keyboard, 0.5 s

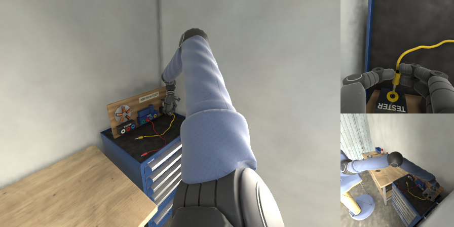R 4 554 1066, 0 100 1, -57 1 -82, 7, tips 0 -17 158, 15 12 161, -15 15 160. Base. Head -64 27. Camera 603, 0 46 89, 100 0 0

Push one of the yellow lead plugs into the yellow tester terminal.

> a11 f2 w11 x7
